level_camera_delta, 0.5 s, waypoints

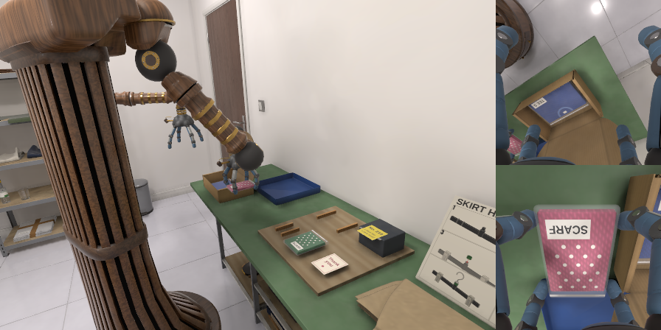R -83 591 1437, 0 100 -1, 35 1 94, 138, tips 0 -82 179, 77 -1 179, 1 76 179, -79 -2 179. L -425 412 1780, 0 100 0, -60 0 80, 195, tips 0 110 179, 110 0 179, 0 -110 179, -110 0 179. Base. Camera 710, -3 32 95, 100 8 0

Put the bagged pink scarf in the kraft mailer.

R406494672502499499485t500503500i494499500m498494500r508502500 L500500500 B500500500
